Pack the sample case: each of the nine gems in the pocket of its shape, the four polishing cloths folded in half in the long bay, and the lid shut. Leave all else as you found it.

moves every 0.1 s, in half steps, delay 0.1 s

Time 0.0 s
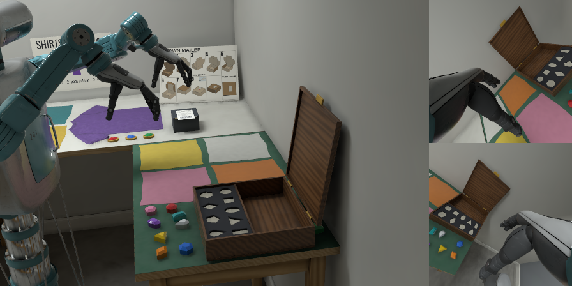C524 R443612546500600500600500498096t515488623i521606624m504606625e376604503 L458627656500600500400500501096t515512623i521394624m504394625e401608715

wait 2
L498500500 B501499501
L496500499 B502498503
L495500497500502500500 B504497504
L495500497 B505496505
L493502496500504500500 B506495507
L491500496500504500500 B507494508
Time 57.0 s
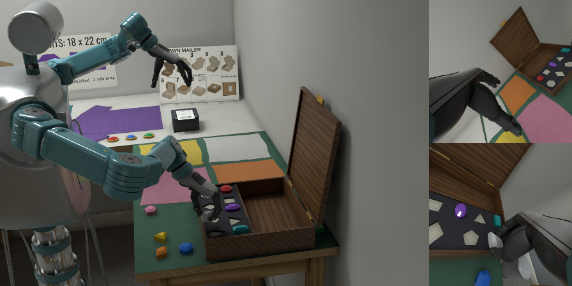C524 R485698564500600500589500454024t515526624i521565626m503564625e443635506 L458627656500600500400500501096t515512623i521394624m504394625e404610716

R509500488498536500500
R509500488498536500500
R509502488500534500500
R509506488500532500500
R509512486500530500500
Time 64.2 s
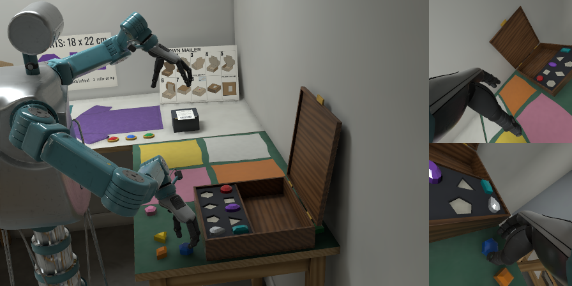C524 R469714558500600500566500425048t515515625i521578626m504578626e440646509 L458627656500600500400500501096t515512623i521394624m504394625e404610716

R500512500e503498503
R500516500
R500518500
R500520500
R500518500
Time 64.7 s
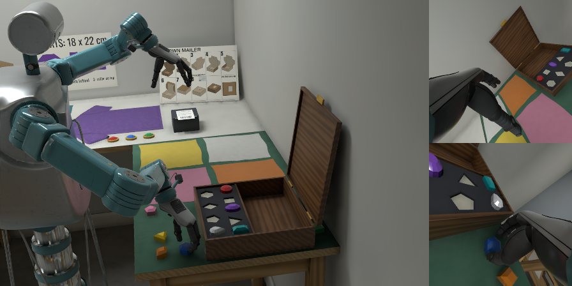C524 R469718558500600500566500425048t515515625i521578626m504578626e440647510 L458627656500600500400500501096t515512623i521394624m504394625e404610716

R500514500
R500510500
hold
R500502500
Rt500505500i500496500m500497500
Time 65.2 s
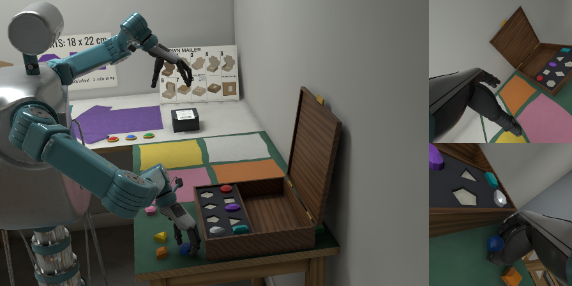C524 R469721558500600500566500425048t515515625i521578626m504578626e440648511 L458627656500600500400500501096t515512623i521394624m504394625e404610716

Rt500507500i500494500m500495500
Rt500507500m500495500
Rt500505500i500493500m500495500
Rt500501500i500493500m500494500
Rt500501499i500498499m500499499
Rt500507499i500497499m500499499
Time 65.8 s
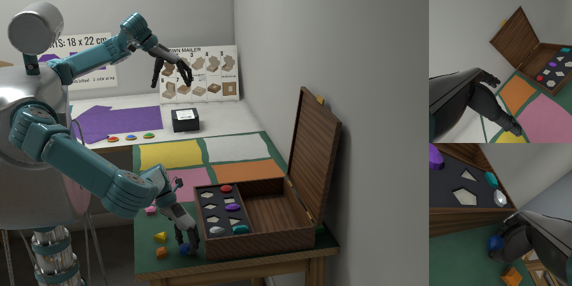C524 R469721558500600500566500425036t515520625i521571626m504572626e440648511 L458627656500600500400500501096t515512623i521394624m504394625e404610716

Rt501512498i500496499
Rt501513498i500494499m500498500
Ri500493498m500497499
Ri500491498m500495499
hold
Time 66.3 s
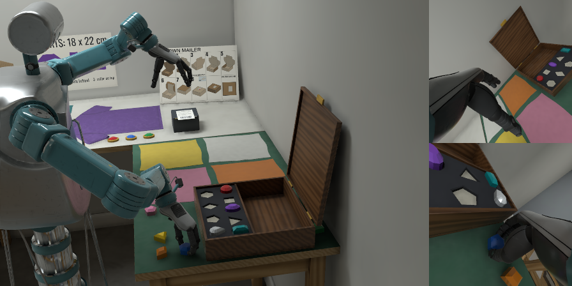C524 R469721558500600500566500425035t515522624i521572626m504573625e440648511 L458627656500600500400500501096t515512623i521394624m504394625e404610716

hold
R500496500
R500492500
R500484500
R500478500
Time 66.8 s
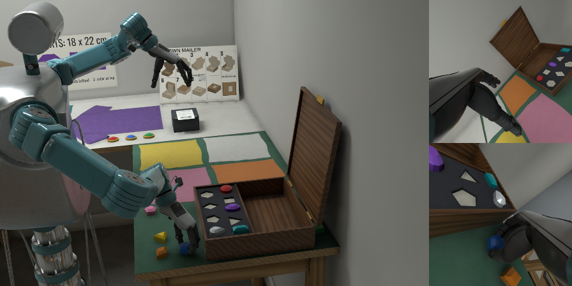C524 R469720558500600500566500425034t515522625i521571625m504572625e440648510 L458627656500600500400500501096t515512623i521394624m504394625e404610716

R502470502
R501464504
R502458511
R503454515
R506452520e514478509
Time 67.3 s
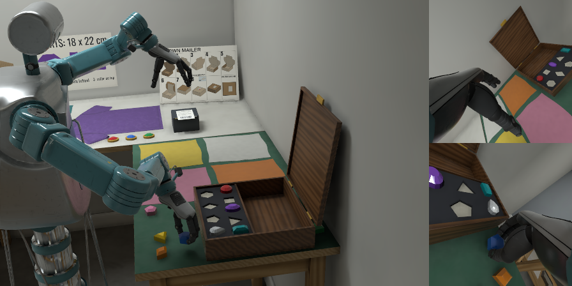C524 R469711560500600500566500425034t515522625i521571625m504572625e441645510 L458627656500600500400500501096t515512623i521394624m504394625e404610716

R505452522e515478514
R506456526500502500500e518482521
R509462533e522478530
R512474544500502502500e529470546
R515484553500502502500e532464557
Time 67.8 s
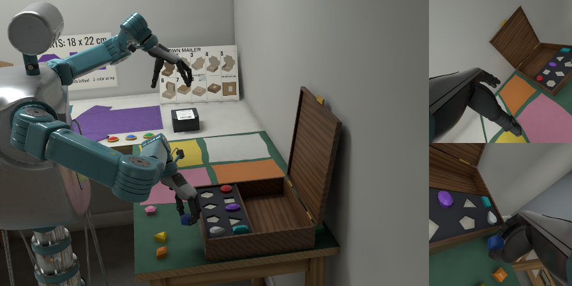C524 R471700567500600500565500424034t515522625i521571625m504572625e445640514 L458627656500600500400500501096t515512623i521394624m504394625e404610716

R517492561500502500500e530468566
R519496568500502500500e525474571
R519498570500502500500e521474577
R517500570e515482575
R519500568500502498500e508494572
